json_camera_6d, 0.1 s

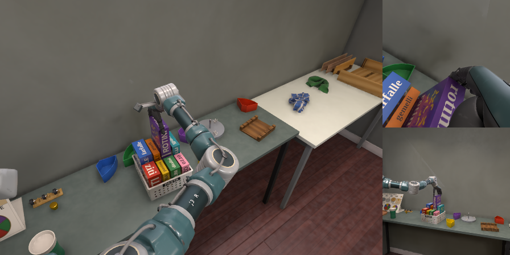R -146 -16 993, 2 76 65, -48 -56 67, 96, tips 15 -14 122, 21 108 122, 4 107 125, -12 107 122, -28 101 104. Base. Camera 921, -1 -76 -65
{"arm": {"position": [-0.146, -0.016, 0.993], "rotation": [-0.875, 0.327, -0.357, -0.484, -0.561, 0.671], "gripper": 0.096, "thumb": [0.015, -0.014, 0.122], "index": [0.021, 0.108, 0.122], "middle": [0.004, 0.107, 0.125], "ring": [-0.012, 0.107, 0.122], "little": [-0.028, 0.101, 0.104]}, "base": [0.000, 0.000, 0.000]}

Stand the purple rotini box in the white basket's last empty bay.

{"arm": {"position": [-0.146, -0.011, 0.998], "rotation": [-0.875, 0.328, -0.356, -0.484, -0.562, 0.671], "gripper": 0.091, "thumb": [0.013, 0.009, 0.126], "index": [0.021, 0.097, 0.125], "middle": [0.004, 0.096, 0.126], "ring": [-0.012, 0.101, 0.124], "little": [-0.028, 0.102, 0.103]}, "base": [0.000, 0.000, 0.000]}
